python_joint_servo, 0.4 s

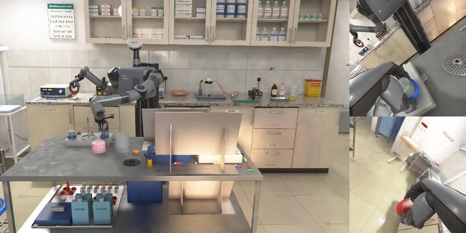R joints -36 24 78 128 45 -95 15, 87 -678 222, 0 0 -100, 45 -90 0, 32, tips 17 21 123, 26 70 125, 6 69 125, -14 43 57. L joints 69 22 -54 41 98 -104 -117, 604 119 64, 0 0 -100, 84 54 0, 53, tips 15 -13 124, 27 -83 125, 6 -82 125, -13 -42 57. Torso joints 697. Base. Camera 2042 1392 656, -86 -45 -24, -46 89 2
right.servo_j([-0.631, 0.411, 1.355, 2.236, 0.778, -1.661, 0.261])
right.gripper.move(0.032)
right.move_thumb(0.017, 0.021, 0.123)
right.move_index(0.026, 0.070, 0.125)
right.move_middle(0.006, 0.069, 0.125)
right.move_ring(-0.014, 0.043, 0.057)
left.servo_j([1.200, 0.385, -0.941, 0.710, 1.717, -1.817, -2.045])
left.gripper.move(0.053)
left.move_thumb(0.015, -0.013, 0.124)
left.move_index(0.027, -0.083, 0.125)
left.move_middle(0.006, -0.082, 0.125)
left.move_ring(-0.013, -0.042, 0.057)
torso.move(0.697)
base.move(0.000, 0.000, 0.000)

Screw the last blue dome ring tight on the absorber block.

right.servo_j([-0.631, 0.411, 1.356, 2.235, 0.779, -1.662, 0.260])
right.gripper.move(0.018)
right.move_thumb(0.017, 0.035, 0.120)
right.move_index(0.026, 0.064, 0.123)
right.move_middle(0.006, 0.061, 0.122)
right.move_ring(-0.013, 0.042, 0.056)
left.servo_j([1.018, 0.630, -0.871, 1.138, 1.770, -1.506, -1.474])
left.gripper.move(0.064)
left.move_thumb(0.016, -0.007, 0.124)
left.move_index(0.027, -0.087, 0.125)
left.move_middle(0.006, -0.087, 0.125)
left.move_ring(-0.013, -0.041, 0.062)
